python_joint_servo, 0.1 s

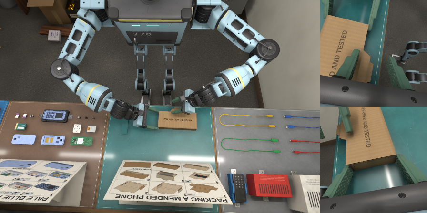R joints 97 31 -93 92 -67 31 -50, 519 29 18, 5 83 -56, 100 -5 1, 84. L joints 108 53 -97 111 -70 47 -46, 455 118 48, -4 -66 -75, -100 4 2, 54. Torso joints 402. Base. Camera 816 50 932, -38 -1 -93, -1 100 0
right.servo_j([1.699, 0.537, -1.616, 1.598, -1.175, 0.539, -0.880])
right.gripper.move(0.084)
left.servo_j([1.888, 0.920, -1.699, 1.939, -1.230, 0.815, -0.811])
left.gripper.move(0.054)
torso.move(0.402)
base.move(0.000, 0.000, 0.000)

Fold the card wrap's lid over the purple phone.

right.servo_j([1.697, 0.538, -1.613, 1.596, -1.172, 0.543, -0.886])
right.gripper.move(0.074)
left.servo_j([1.835, 0.943, -1.647, 1.852, -1.100, 0.859, -0.962])
left.gripper.move(0.049)
